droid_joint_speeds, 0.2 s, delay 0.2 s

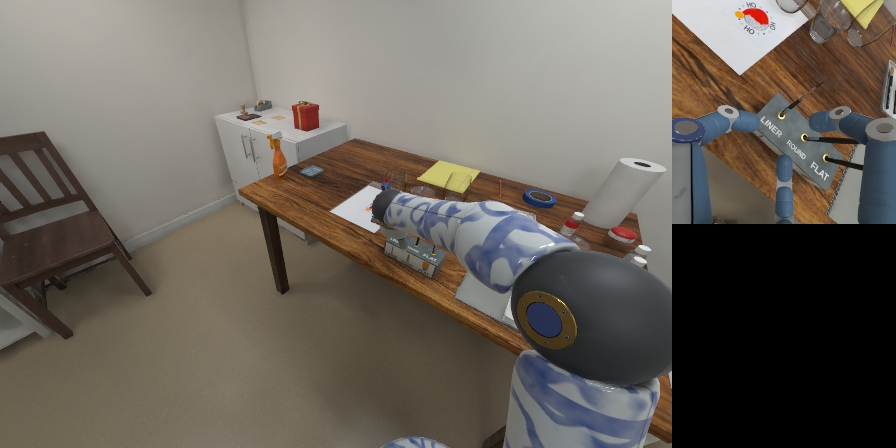R joints -14 21 25 95 -58 40 162, 617 251 126, 71 -1 -70, 0 -100 2, 54, tips 0 -35 136, 30 18 136, -30 18 136. Torso joints 292. Base. Camera 19 186 580, 72 32 -61, 40 -91 0

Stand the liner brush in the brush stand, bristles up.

[-0.17, -0.08, 0.12, -0.07, 0.26, 0.36, -0.04, 0.62, 0.000, 0.000, 0.000, 0.000, 0.000, 0.000, 0.000, 0.000, 0.000, 0.000, 0.000, 0.000, 0.00]
